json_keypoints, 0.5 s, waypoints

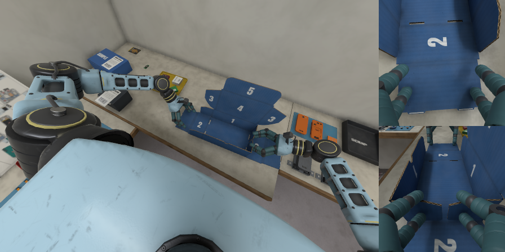R 421 -136 60, -7 88 -47, 100 8 -1, 43, tips 19 -32 131, 19 27 131, -19 33 131, -19 -32 131. L 396 207 27, 0 -57 -82, -100 0 0, 90, tips 19 53 131, 19 -53 131, -19 -53 131, -19 51 131. Base. Head 29 63. Camera 100 29 601, 40 22 -89, 48 -88 0
{"right": {"points": [430.1, -241.3, 116.1, 389.6, -138.0, 60.5, 452.9, -133.0, 59.9], "thumb": [18.8, -32.4, 131.4], "index": [18.6, 27.3, 130.5], "middle": [-18.6, 33.3, 131.1], "ring": [-18.6, -31.9, 131.4]}, "left": {"points": [396.5, 275.1, 125.6, 341.6, 206.6, 27.1, 451.4, 206.8, 27.0], "thumb": [18.6, 53.1, 131.1], "index": [18.6, -52.9, 131.0], "middle": [-18.6, -52.6, 131.3], "ring": [-18.6, 50.8, 131.2]}, "base": [0.0, 0.0, 0.000], "head": [0.499, 1.098]}

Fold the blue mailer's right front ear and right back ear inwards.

{"right": {"points": [433.0, -240.0, 107.7, 377.8, -137.9, 52.6, 469.5, -131.0, 50.1], "thumb": [17.6, -34.3, 130.4], "index": [18.6, 54.6, 130.2], "middle": [-18.6, 37.8, 132.6], "ring": [-18.6, -38.0, 131.4]}, "left": {"points": [396.4, 274.7, 118.7, 338.3, 205.6, 20.7, 454.0, 205.5, 20.5], "thumb": [18.6, 56.1, 131.1], "index": [18.6, -55.9, 131.0], "middle": [-18.6, -45.6, 133.3], "ring": [-18.6, 44.8, 134.3]}, "base": [0.1, 0.0, 0.000]}
